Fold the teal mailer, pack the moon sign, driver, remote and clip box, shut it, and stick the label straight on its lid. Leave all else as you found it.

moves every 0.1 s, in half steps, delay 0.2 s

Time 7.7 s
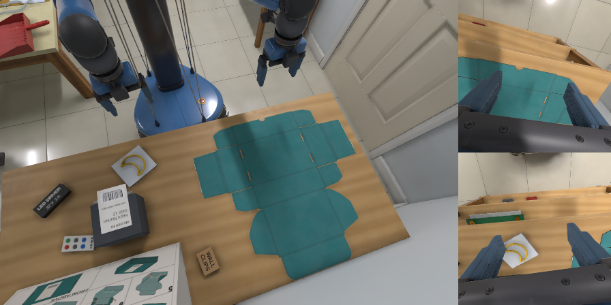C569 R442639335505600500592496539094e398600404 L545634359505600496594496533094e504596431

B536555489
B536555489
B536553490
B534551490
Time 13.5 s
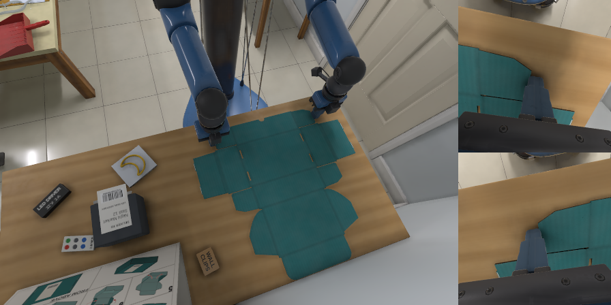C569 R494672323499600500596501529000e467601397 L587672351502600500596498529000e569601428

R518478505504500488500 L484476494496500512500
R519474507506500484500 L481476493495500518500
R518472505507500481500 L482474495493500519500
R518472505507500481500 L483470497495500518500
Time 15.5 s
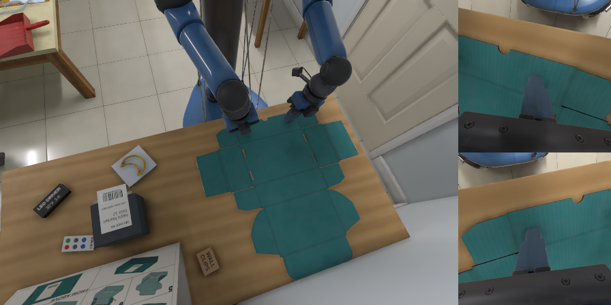C569 R523669332524597507592475529000e469601396 L558669343476597493592525528000e568601426

R493484497497500507500 L507484503501500494500
R479462495497500507500 L521460505502500492500
R466444492498500511500 L534444511504500488500
R453446488496500515500 L546446515504500485500
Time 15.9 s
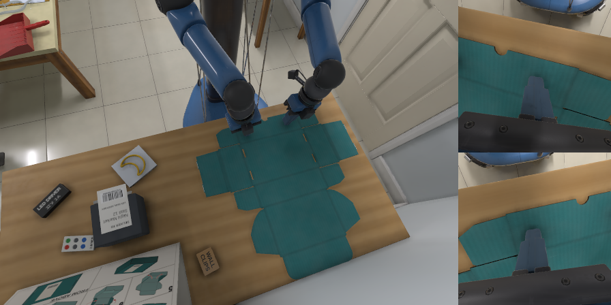C569 R522668331519598506594480529000e469601396 L559668343481598494594520529000e568601426

R446458484495500518500 L553458518506500484500
R444468482497500517500 L554468516506500484500
R450472483496500512500 L552474516506500487500
R470484491498500508500 L531484510
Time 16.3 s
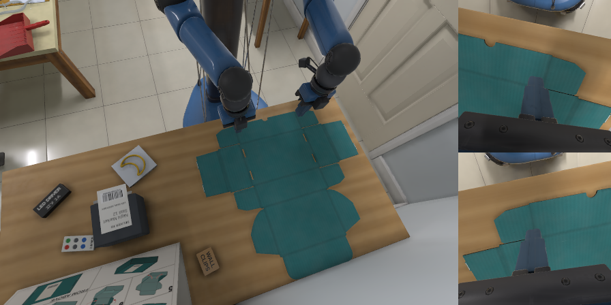C569 R513658329510599503595490529000e468601397 L568657346490599497595510529000e568601427

R489494498
hold
hold
R467504491498502504500 L542498508501502497500
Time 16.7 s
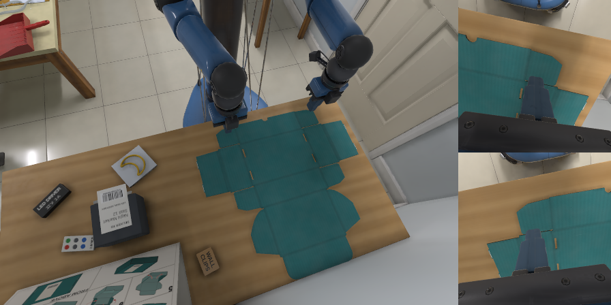C569 R506654327503600502596496529000e468601397 L575654348496600499596504529000e569601428

R437512482497504507500 L579504517501502494500
R445536486 L576530516501502494500
R468562492 L554558512
R486570497 L531572506501500497500
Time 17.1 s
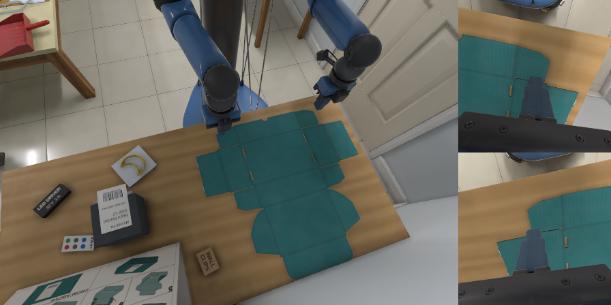C569 R499655325501600500596499528000e467601398 L584654350498600499596502528000e569601428

R494564499498500501500 L511572502
R500542500 L503552501
R501522502 L498526501
R501510502 L498510501
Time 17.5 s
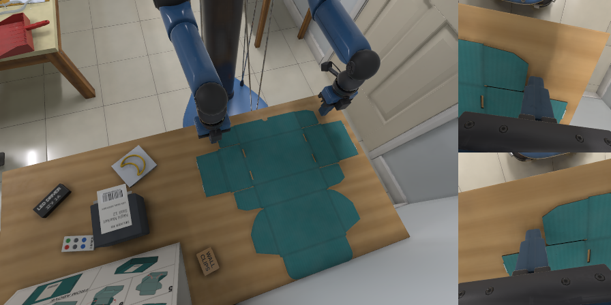C569 R495670324500600500596500528000e467601397 L591670351500600500596500528000e570601427

R501506502 L497506499
R508504502 L492504498
R515504504 L485502496
R515502504 L486500497
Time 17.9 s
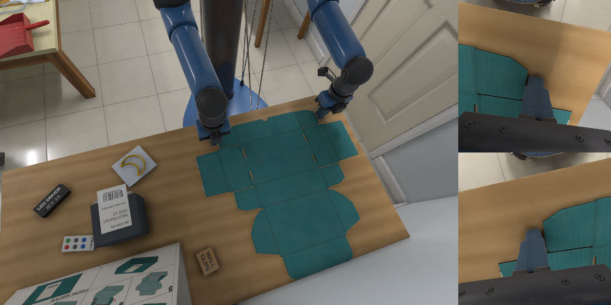C569 R495672324500600500596500528000e467601397 L591673351500600500596500528000e570601427

R511500502 L491498497
R512494504 L488492496
R512488504 L488486496
R515480504502500492500 L485482496498502508500
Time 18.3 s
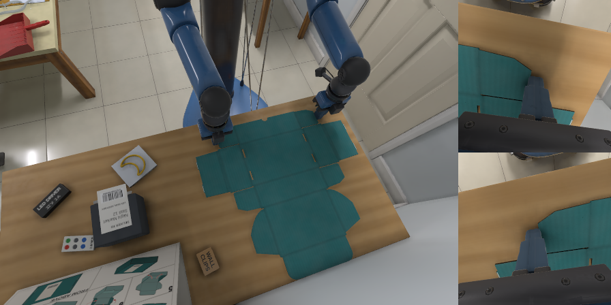C569 R497672324499600500596501528000e467601397 L590672351501600500596499528000e569601427

R518476505504500488500 L482478495496502512500
R519476504506500484500 L479476495497500517500
R525474505505500479500 L477474494495500521500
R530472509506498477500 L471474493494500523500
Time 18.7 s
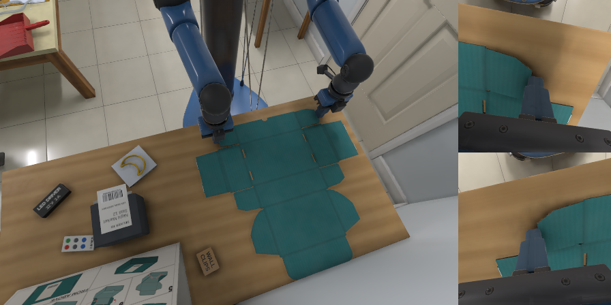C569 R497669324501600500596499527000e467601398 L589668351499600500596501528000e569601428

R534474508508498476500 L466476492494500523500
R540478509507500478500 L462478490494500523500
R544482512505500479500 L458482487496502522500
R548488514507500481500 L453488488496502519500
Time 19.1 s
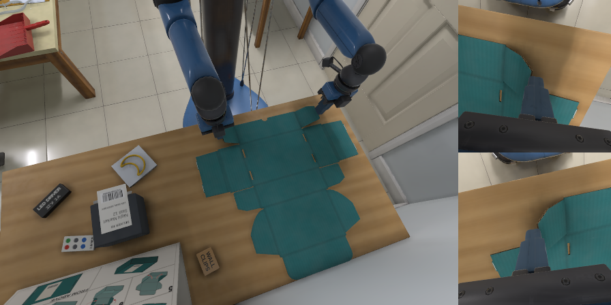C569 R501661325514599504595485527000e466601398 L585661349487599495595514528000e570601428

R551494514506500484500 L449494486497500517500
R553502515506500487500 L448502487497500514500
R552512513505500489500 L449510486498500511500
R548518514 L452518486
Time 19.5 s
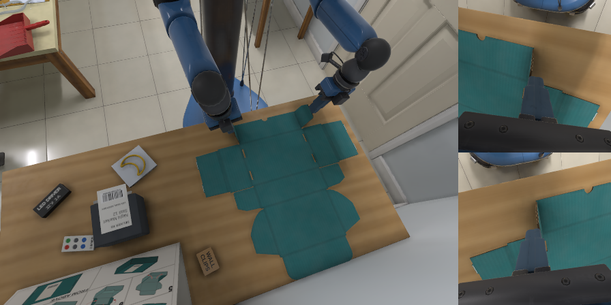C569 R510656328527596507592472526000e466601398 L576656347473596492592528527000e570601428

R544516512 L457520486
R534528511498498501500 L466528492501502497500
R524538508497498507500 L475538495502500492500
R518542505497500509500 L481542496502500492500
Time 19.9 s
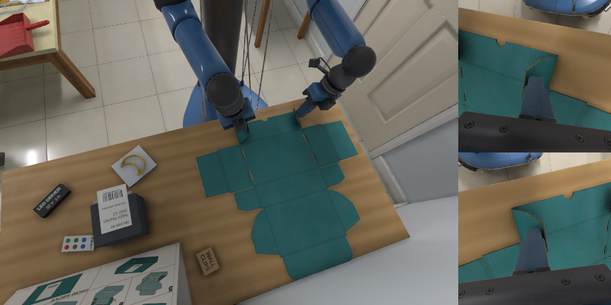C569 R521659331531595509591468526000e467601397 L566659344469595491591532526000e569601428

R514540503496500508500 L485540496502500492500
R510530501497500507500 L492530496502500492500
R506516501498500508500 L496516498502500492500
R500500500497500507500 L500500500503500493500
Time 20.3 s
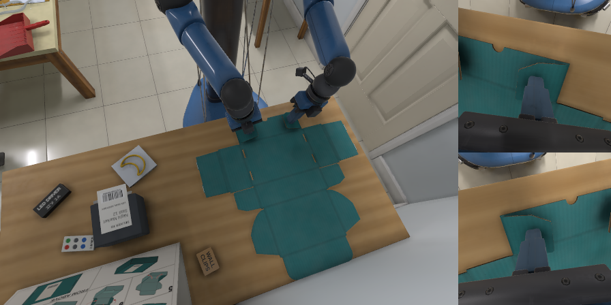C569 R525669332525597507593474527000e469601395 L561669343476597493593525527000e568601425

R493486500499500506500 L507484503501500494500
R478464496498500508500 L521462505502500492500
R464444490496500512500 L534446511504500488500
R455446487496500515500 L545448513504500485500
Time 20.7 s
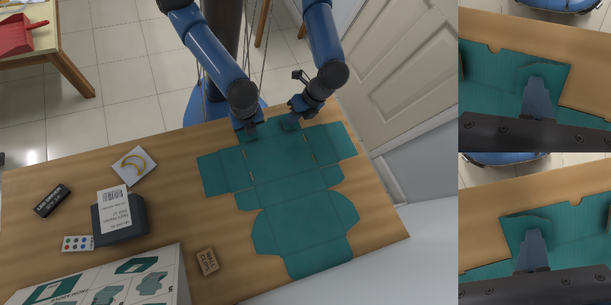C569 R525669332520598506594479527000e470601395 L561668343480598494594521527000e568601425

R447458485497500517500 L553458515504500485500
R444466485496500515500 L556466515504500485500
R449472486496500512500 L552472516506500487500
R470484491498500508500 L531484510504500492500
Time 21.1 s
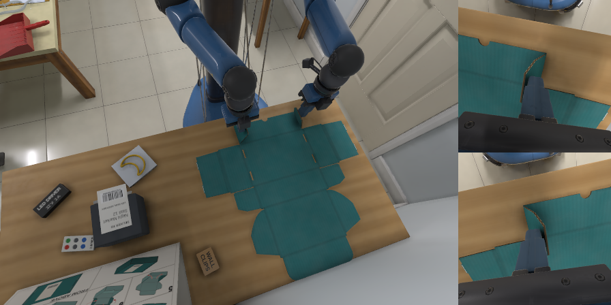C569 R516658330510599503595490528000e469601396 L570658345490599497596510527000e569601427

R491496497
hold
R500500500
hold
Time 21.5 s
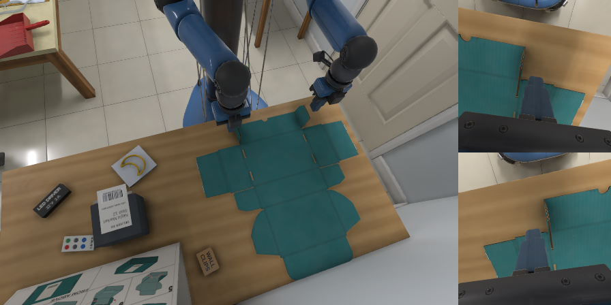C569 R509654327504600501596496528000e468601397 L578654348496600499596504528000e569601427

R500500493 L503500493
R504500459499500503500 L519500463499500498500
R505502422 L534502429501500497500
R507504403499500503500 L543504413502500496500
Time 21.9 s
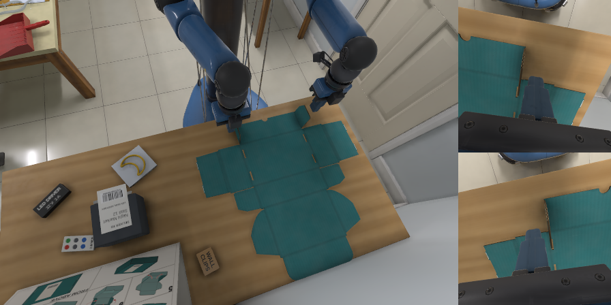C569 R509654327504600501596496528000e468601396 L578654347496600499596504528000e569601426

R508504401499500503500 L545504409
R506504402497500502500 L545504412498500497500
R503504404494500502500 L546504418495500496500
R497512406486500497500 L551510422487500494500
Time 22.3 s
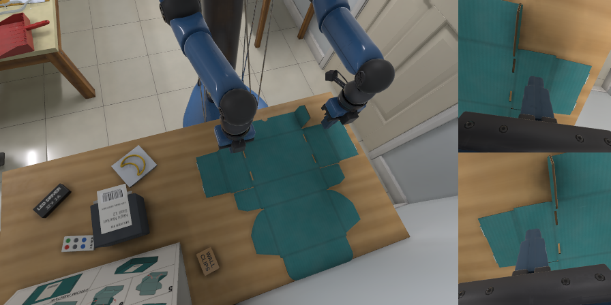C569 R510655305501600501596499528000e477596375 L588655327499600500596501528000e574596404

R492520406479500495500 L555520424480500492500
R492528406478500496500 L555528424478500493500
R496532411481500496500 L549534426482500495500
R500548435488500496500 L535548445489500498500
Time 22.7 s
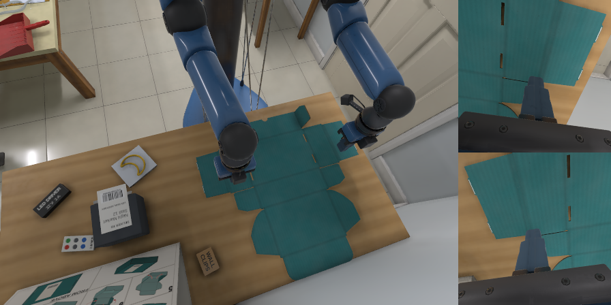C569 R510659284503599490596500528000e480590362 L599659310503599490596500528000e579590391

R503560464 L518560469494500499500
R501548487 L505546489
R502524499 L499524498
R501510504 L497510502
